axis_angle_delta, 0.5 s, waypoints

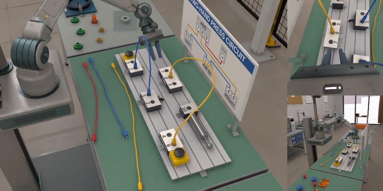R 611 98 900, 12 -59 -80, -98 -21 1, 26. Camera 132 -1070 1928, 23 66 -72, 94 -33 0

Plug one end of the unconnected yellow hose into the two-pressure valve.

position: -9.1 7.9 2.9; rotation: 0.95 0.12 -0.28 34.9
